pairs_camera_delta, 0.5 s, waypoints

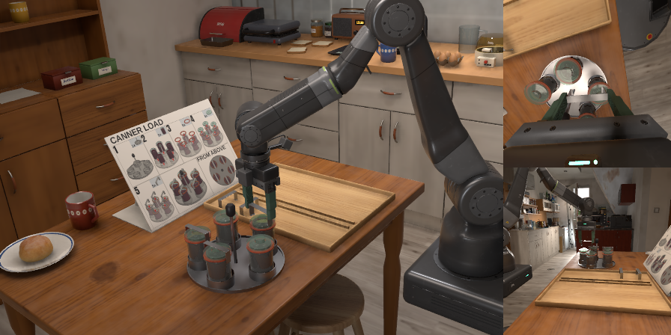R 20 98 1308, 8 91 40, 61 27 -74, 74. Base. Camera 1536, -8 -91 -40

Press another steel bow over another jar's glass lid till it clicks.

position x=-5 y=+33 z=-36 rotation rx=-0.8 ry=-10.8 rz=-4.3 grip=-10 | base forward=+0 left=+0 turn_left=+0.0
